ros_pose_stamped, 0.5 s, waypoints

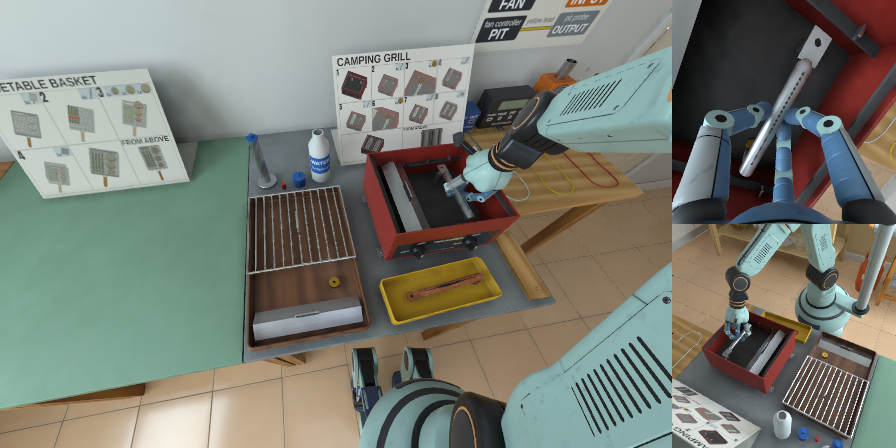R 445 -104 107, 29 4 -96, 18 -98 1, 12, tips 0 -24 147, 7 5 146, -8 4 146. Base. Head 0 57. Camera 47 210 576, 54 0 -84, 0 -100 0
pose: {position: {x: 0.4453, y: -0.1039, z: 0.1066}, orientation: {x: -0.985, y: -0.089, z: -0.146, w: 0.006}}
gripper: {position: 0.0123}
thumb: {thumb_x: 0.0000, thumb_y: -0.0244, thumb_z: 0.1470}
index: {index_x: 0.0073, index_y: 0.0048, index_z: 0.1459}
middle: {middle_x: -0.0083, middle_y: 0.0044, middle_z: 0.1456}
base: {forward: 0.0000, left: 0.0000, turn_left: 0.000}
head: {pan: -0.001, tilt: 1.002}

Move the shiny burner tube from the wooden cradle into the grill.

pose: {position: {x: 0.4444, y: -0.1044, z: 0.1000}, orientation: {x: -0.985, y: -0.089, z: -0.146, w: 0.006}}
gripper: {position: 0.0000}
thumb: {thumb_x: 0.0000, thumb_y: -0.0162, thumb_z: 0.1440}
index: {index_x: 0.0062, index_y: -0.0009, index_z: 0.1443}
middle: {middle_x: -0.0059, middle_y: -0.0012, middle_z: 0.1433}
